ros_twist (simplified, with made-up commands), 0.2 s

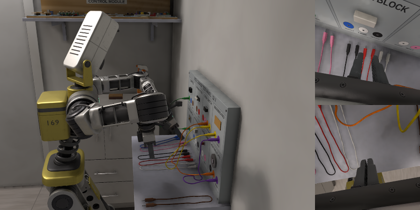R 315 -142 103, 15 1 -99, -12 -99 -3, 3. L 480 -23 119, 57 -5 -82, -5 -100 3, 20. Base. Camera 91 -1164 685, 22 92 -32, 97 -23 1

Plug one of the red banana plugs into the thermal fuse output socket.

right_twist: {linear: {x: -0.001, y: 0.003, z: 0.001}, angular: {x: -0.13, y: -0.02, z: 0.00}}
right_gripper: {position: 0.006}
left_twist: {linear: {x: 0.046, y: -0.011, z: -0.195}, angular: {x: 0.10, y: 0.00, z: 0.16}}
left_gripper: {position: 0.020}
cmd_vel: {linear: {x: 0.000, y: 0.000}, angular: {z: 0.00}}
